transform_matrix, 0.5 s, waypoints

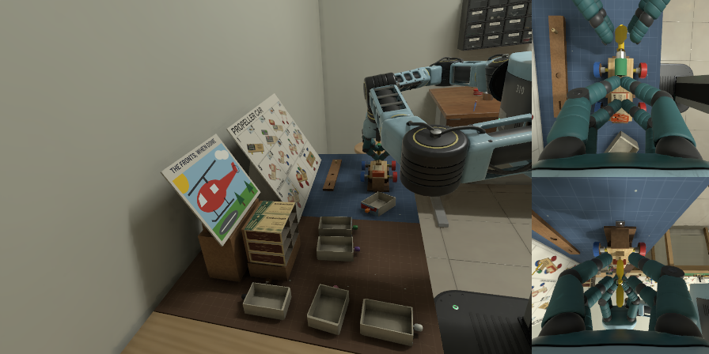R 413 -139 90, -2 74 -67, -100 -3 -1, 20, tips 19 -18 131, 19 18 131, -19 18 131, -19 -18 131. L 413 -47 99, 0 -42 -91, -100 0 0, 0, tips 18 6 130, 19 -7 131, -19 -5 130, -19 9 130. Base. Camera 407 847 450, 35 -84 -41, -94 -32 -14
right matrix: 0.027 -0.999 -0.020 0.413 -0.670 -0.033 0.741 -0.139 -0.742 -0.006 -0.671 0.090; gripper: 0.020; thumb: 0.019 -0.018 0.131; index: 0.019 0.018 0.131; middle: -0.019 0.018 0.131; ring: -0.019 -0.018 0.131
left matrix: 0.004 -1.000 0.003 0.413 -0.908 -0.005 -0.419 -0.047 0.419 -0.001 -0.908 0.099; gripper: 0.000; thumb: 0.018 0.006 0.130; index: 0.019 -0.007 0.131; middle: -0.019 -0.005 0.130; ring: -0.019 0.009 0.130
base: 0.000 0.000 0.000

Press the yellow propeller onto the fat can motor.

right matrix: 0.026 -0.999 -0.021 0.412 -0.671 -0.034 0.741 -0.142 -0.741 -0.005 -0.671 0.091; gripper: 0.009; thumb: 0.019 -0.013 0.131; index: 0.019 0.013 0.131; middle: -0.019 0.014 0.131; ring: -0.019 -0.013 0.131
left thumb: 0.018 0.005 0.130; index: 0.019 -0.003 0.129; middle: -0.019 -0.001 0.129; ring: -0.019 0.005 0.129
